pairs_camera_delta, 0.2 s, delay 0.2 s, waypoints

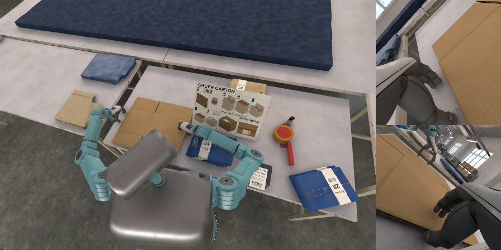R -25 42 1209, -16 28 94, -76 -65 6, 40, tips 15 19 124, 21 74 125, 4 74 125. L -476 -61 1336, 11 48 87, -26 86 -44, 64, tips 14 -7 124, 21 -86 125, 4 -87 125. Base. Camera 1850, -11 -49 -87

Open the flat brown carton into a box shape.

R: position x=-10 y=-3 z=+3 rotation rx=-0.3 ry=+0.1 rz=+0.2 grip=+1 thumb thumb_x=+0 thumb_y=+1 thumb_z=+0 index index_x=-1 index_y=+1 index_z=+0 middle middle_x=+0 middle_y=+0 middle_z=+0 | L: position x=+12 y=+3 z=-3 rotation rx=+0.2 ry=+0.5 rz=+0.1 grip=-1 thumb thumb_x=+1 thumb_y=+0 thumb_z=+0 index index_x=+0 index_y=+0 index_z=+0 middle middle_x=+0 middle_y=+0 middle_z=+0 | base forward=-1 left=-1 turn_left=+0.0
